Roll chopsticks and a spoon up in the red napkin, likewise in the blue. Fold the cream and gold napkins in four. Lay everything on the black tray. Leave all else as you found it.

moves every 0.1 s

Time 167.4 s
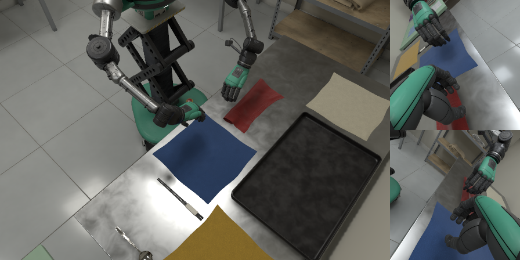C554 R496736430512598513567483572030t515524625i521569625m504570625r487570622l472572609e419678461 L540739468500600500559500580034t515478625i521428626m504429626r487428622l472426609e547684567

L507501502500486500500i500499500m500498500r500498500l500499500e510500512
L507501502500486500500t500503500i500498500m500498500r500498500l500498500e509500511
L507501502500486501500t500502500
L507501502500486500500t500503500i500497500m500497500r500497500l500497500
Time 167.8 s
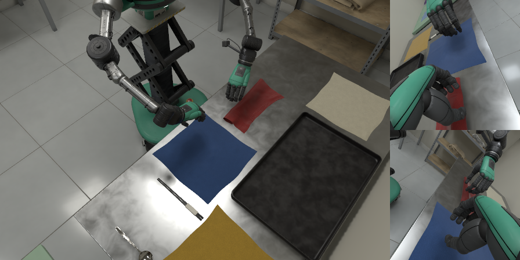C554 R496736430512598513567483572030t515524625i521569625m504570625r487570622l472572609e419678461 L544739468500600499541500591039t515481625i521426626m504426626r487426622l472424609e551684572

L507501502500486500500t500501500i500498500m500498500r500498500l500498500
L507501502500485500500t500503500i500497500m500497500r500497500l500497500
L507501502501485500500t500502500m500499500r500499500
L507501502500486500500t500503500i500497500m500497500r500497500l500497500
